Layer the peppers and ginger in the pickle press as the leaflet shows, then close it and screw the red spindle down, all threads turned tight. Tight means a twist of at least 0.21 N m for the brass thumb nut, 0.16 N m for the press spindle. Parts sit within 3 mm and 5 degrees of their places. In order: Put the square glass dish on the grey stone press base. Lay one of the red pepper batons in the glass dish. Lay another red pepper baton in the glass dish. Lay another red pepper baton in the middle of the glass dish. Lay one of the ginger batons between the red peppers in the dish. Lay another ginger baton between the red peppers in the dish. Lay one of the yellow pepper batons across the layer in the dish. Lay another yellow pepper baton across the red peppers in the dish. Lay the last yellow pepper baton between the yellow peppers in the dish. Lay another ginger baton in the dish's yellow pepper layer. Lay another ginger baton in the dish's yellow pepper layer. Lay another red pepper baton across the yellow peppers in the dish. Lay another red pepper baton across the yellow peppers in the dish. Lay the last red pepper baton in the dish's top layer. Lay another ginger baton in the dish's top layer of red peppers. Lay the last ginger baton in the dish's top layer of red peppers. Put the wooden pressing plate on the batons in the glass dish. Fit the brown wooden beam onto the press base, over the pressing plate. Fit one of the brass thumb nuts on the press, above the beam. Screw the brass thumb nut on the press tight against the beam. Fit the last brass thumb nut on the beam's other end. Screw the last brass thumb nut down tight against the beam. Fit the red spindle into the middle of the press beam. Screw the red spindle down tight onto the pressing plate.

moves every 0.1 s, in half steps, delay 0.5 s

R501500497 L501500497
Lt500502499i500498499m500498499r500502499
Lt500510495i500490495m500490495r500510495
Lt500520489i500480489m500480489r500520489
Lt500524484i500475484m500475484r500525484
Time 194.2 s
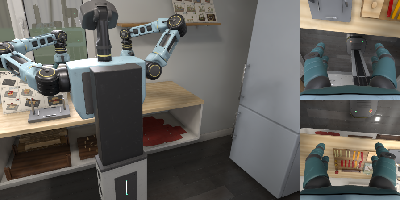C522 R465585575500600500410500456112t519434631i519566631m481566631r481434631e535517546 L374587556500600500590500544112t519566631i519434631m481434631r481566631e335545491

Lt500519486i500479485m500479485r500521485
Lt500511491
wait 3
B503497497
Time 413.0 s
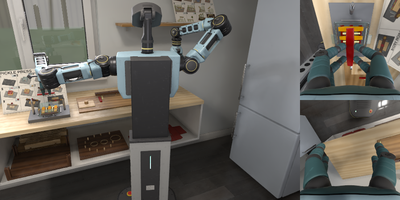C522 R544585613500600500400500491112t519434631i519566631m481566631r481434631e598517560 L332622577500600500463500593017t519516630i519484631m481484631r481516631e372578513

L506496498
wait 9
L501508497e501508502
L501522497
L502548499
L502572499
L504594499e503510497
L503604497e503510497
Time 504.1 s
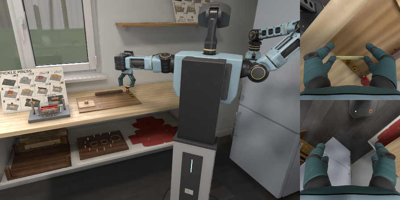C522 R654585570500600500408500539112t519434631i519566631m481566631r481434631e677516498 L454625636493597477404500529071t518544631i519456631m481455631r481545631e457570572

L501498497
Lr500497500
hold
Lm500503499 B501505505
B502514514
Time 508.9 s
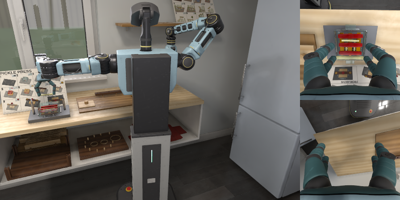C522 R536585629500600500401500485112t519434631i519566631m481566631r481434631e594516580 L331626579509597478407500463071t518544631i519456631m481456631r481544631e368570527

L503536497
L503520497
hold
Lr500495500
hold
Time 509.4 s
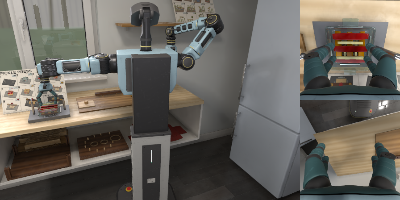C522 R536585629500600500401500485112t519434631i519566631m481566631r481434631e594516580 L330644579509597477407500463071t518544631i519456631m481456631r481544631e367570531

hold
Lt500504500i500496500m500499500r500499500
Lr500500499
Lt500503500m500499500r500501500
Lm500499500r500501500
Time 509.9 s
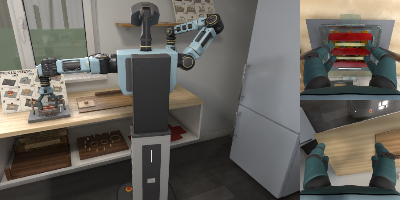C522 R536585629500600500401500485112t519434631i519566631m481566631r481434631e594516580 L331647579509597478407500463071t518544631i519456631m481456631r481544631e367570531

L502494499r500502500
L502486499m500499500
L502474499m500499500r500502500
L501460497503500501500
L503442497512500504500m500499500
L503420497529500511500m500499500e521516425
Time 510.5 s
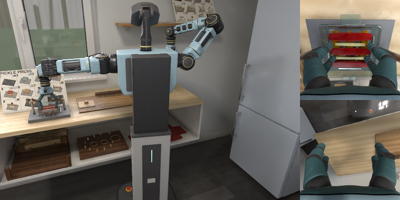C522 R536585629500600500401500485112t519434631i519566631m481566631r481434631e594516580 L331647579509597478407500463078t518548631i519453631m481454631r481546631e367570531

L504404494539500516500t500490500i500509500m500509500r500490500e530522407
L504396492537500515500t500488500i500512500m500512500r500487500e531526417
L504404492527498510500t500488500i500512500m500512500
L503424497t500488500i500512500m500512500r500488500
L502448499t500488500i500512500m500512500r500488500
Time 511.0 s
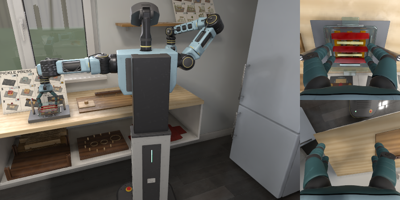C522 R536585629500600500401500485112t519434631i519566631m481566631r481434631e594516580 L330640579507598483407500463078t518548631i519453631m481453631r481547631e369570526

Lt500498500i500503500m500503500r500497500
L502484499500500500500t500489498i500518496m500518496r500482496
Lt500498500i500503500m500503500r500497500
L503496497t500485496i500520494m500521494r500480494
Lt500501501i500498501m500498501r500503501
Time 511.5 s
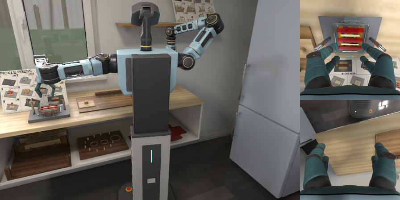C522 R536585629500600500401500485112t519434631i519566631m481566631r481434631e594516580 L331623579500600500407500463046t518530631i519468631m481468631r481531631e373573515

Lm500497501
Lr500508503
hold
hold
hold
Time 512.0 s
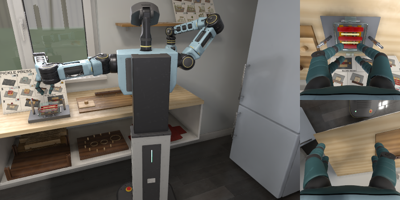C522 R536585629500600500401500485112t519434631i519566631m481566631r481434631e594516580 L331622579500600500407500463022t518520629i519481629m481482629r481518629e373573515

hold
L512498504
L525498512
L552498529
L576498544
L601498560e495500510
L617498570500502500500e491500522
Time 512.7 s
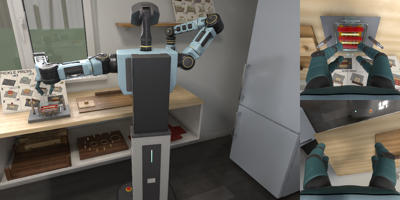C522 R536585629500600500401500485112t519434631i519566631m481566631r481434631e594516580 L331622579500600500407500463033t518525631i519476631m481476631r481524631e373573515

L628498577e487496530
L632496577e484490539
L635498578e481488551
L635500578
L635508578
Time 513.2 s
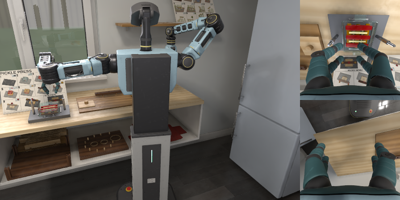C522 R536585629500600500401500485112t519434631i519566631m481566631r481434631e594516580 L342622586500600500407500463033t518525631i519476631m481476631r481524631e372573516

L630522576501502497500
L607556560
L581590544
L549610525
L527612512
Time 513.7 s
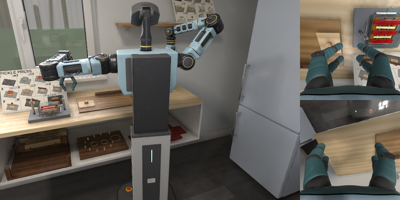C522 R536585629500600500401500485112t519434631i519566631m481566631r481434631e594516580 L363622600499600500407499463033t518525631i519476631m481476631r481524631e369571524

L512594504
L506570500
L504542499
L501520497503500501500
hold
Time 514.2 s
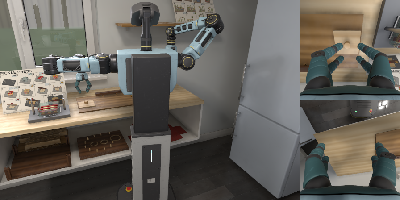C522 R537585629500600500401500485112t519434631i519566631m481566631r481434631e594516580 L382633611499600499407499464033t518525631i519476631m481476631r481524631e366568537

L501502497
hold
hold
hold
hold
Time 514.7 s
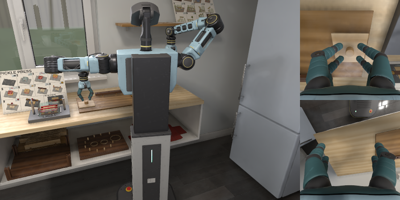C522 R536585629500600500401500485112t519434631i519566631m481566631r481434631e594516580 L384646612500600500407500464033t518525631i519476631m481476631r481524631e366569541

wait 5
L501506497
L503518497
L503532497499500498500
L504542499
L504542499
L501536497
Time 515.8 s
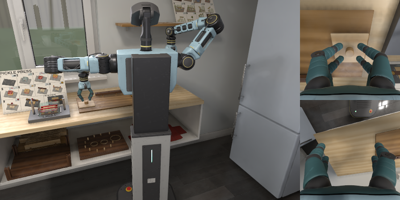C522 R536585629500600500401500485112t519434631i519566631m481566631r481434631e594516580 L384646612500600500407500464033t518525631i519476631m481476631r481524631e366569540

L501524497
hold
hold
Lt500494500i500505500m500506500r500494500
Lt500498500i500502500m500502500r500497500
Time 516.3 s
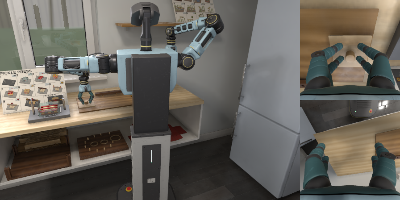C522 R536585629500600500401500485112t519434631i519566631m481566631r481434631e594516580 L384653612500600500407500464033t518525631i519476631m481476631r481524631e366569543

Lt500495498i500507498m500508498r500492498
Lt500495500i500504500m500505500r500495500
Lr500499500
Li500502501m500499500
Lt500496500i500503501
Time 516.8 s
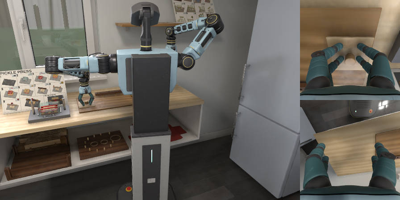C522 R536585629500600500401500485112t519434631i519566631m481566631r481434631e594516580 L384655612500600500407500464027t518521631i519478631m481479631r481521631e366570544

Lt500497500i500504501m500499500
Lt500497499i500504499m500507499r500493498
Lt500495498i500507497m500512497r500489497
Lt500494497i500510495m500516495r500485495
hold
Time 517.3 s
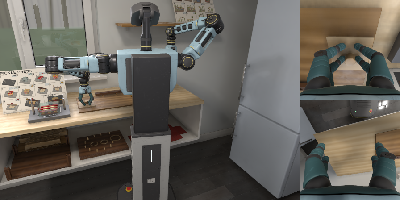C522 R537585629500600500401500485112t519434631i519566631m481566631r481434631e594516580 L384655612500600500407500464018t518516631i519482631m481479631r481521631e366570543

Lm500514495
Li500502499
hold
hold
hold
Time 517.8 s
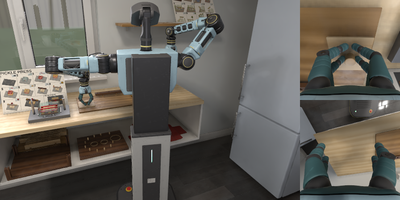C522 R536585629500600500401500485112t519434631i519566631m481566631r481434631e594516580 L384655612500600500407500464001t518509628i519492628m481481631r481520631e366570543

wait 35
L501484497
L501468497
L501436497
L501410497
L501388497
L501374497
L494366494
L485362486
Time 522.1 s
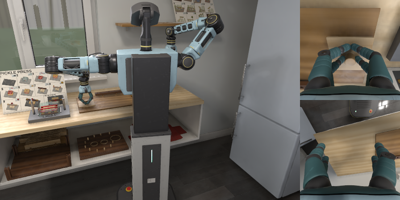C522 R536585629500600500401500485112t519434631i519566631m481566631r481434631e594516580 L384651612500600500407501464000t518509628i519494627m481481631r481520631e366569542

L457378466e507504458
L427402442e511516439
L399438422e518528422
L382466409498498501500
L374486404
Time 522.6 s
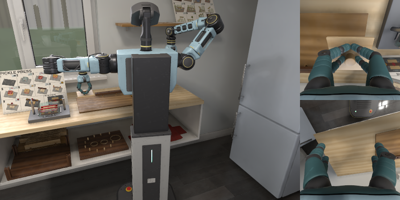C522 R536585629500600500401500485112t519434631i519566631m481566631r481434631e594516580 L383629611500600501407501464000t518509628i519494627m481481631r481520631e367568536

L369496401
L368498399
L368500399e523518450
L373500402e519514462
L384500409e514514474
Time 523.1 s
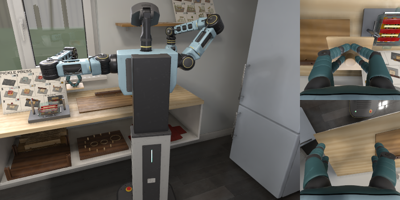C522 R536584629500600500401500484112t519434631i519566631m481566631r481434631e594516580 L366616598501600501407501464000t518509628i519494627m481481631r481520631e370572522

L407500426
L434498444
L461498467
hold
hold
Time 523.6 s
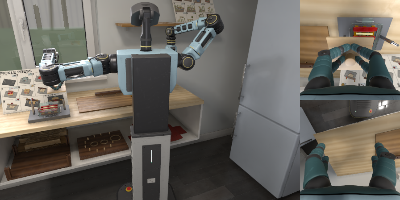C522 R536585629500600500401500485112t519434631i519566631m481566631r481434631e594516580 L341616581501600501407501463000t518509628i519494627m481481631r481520631e374575513

hold
hold
hold
hold
hold
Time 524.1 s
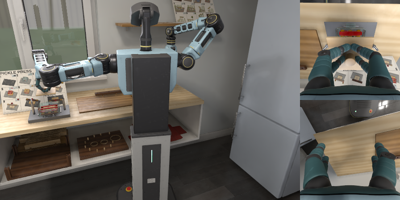C522 R536585629500600500401500485112t519434631i519566631m481566631r481434631e594516580 L332616574501600500407501463000t518509628i519494627m481481631r481520631e374575512

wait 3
L503510497
L505528496
L505558496
L506586494
L504600494e506510492
L504602494e503512497
L503588497
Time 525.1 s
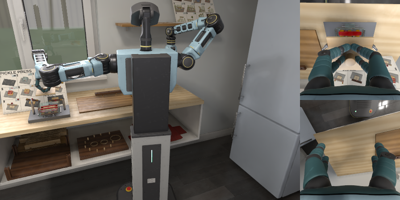C522 R536585629500600500401500485112t519434631i519566631m481566631r481434631e594516580 L332616574500600500407500463000t518509628i519494627m481481631r481520631e374575512

L503570497
L504554499
L503540497
L503526497
hold
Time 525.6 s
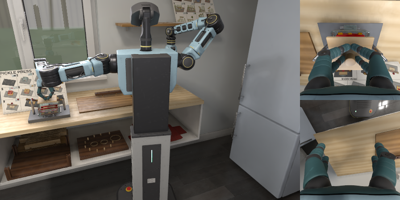C522 R536585629500600500401500485112t519434631i519566631m481566631r481434631e594516580 L333633574500600499407500463000t518509628i519494627m481481631r481520631e375576510

hold
hold
hold
hold
Lt500504501i500496502m500509497r500491497
